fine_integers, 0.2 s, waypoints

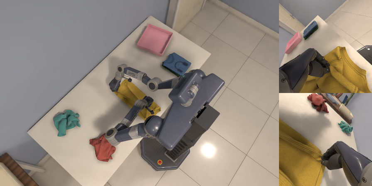R 585 58 24, 0 -1 -100, -4 100 -1, 0, tips 15 37 125, 21 50 125, 4 49 126, -12 47 121, -28 48 109. L 283 -16 37, 0 1 -100, -4 100 1, 0, tips 14 -36 125, 22 -49 125, 4 -48 126, -13 -47 122, -28 -49 109. Base. Camera -60 551 1747, 25 -32 -91, -75 -66 2
58487,5800,2378,601,-31386,85,0,1524,3739,12503,2114,4973,12540,423,4867,12607,-1231,4711,12143,-2795,4850,10942,28336,-1644,3714,581,-31384,-221,0,1438,-3611,12508,2173,-4912,12530,399,-4833,12554,-1278,-4705,12200,-2764,-4930,10938,0,0,0

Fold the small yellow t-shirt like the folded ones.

58564,5560,2272,610,-31383,89,0,1634,5100,12049,2005,4086,12181,460,4380,12366,-1226,4730,12113,-2770,4927,10941,28396,-2220,3386,584,-31410,-46,0,1640,-5031,12057,2047,-4165,12246,428,-4546,12441,-1278,-4699,12200,-2754,-4926,10938,1,4,-2
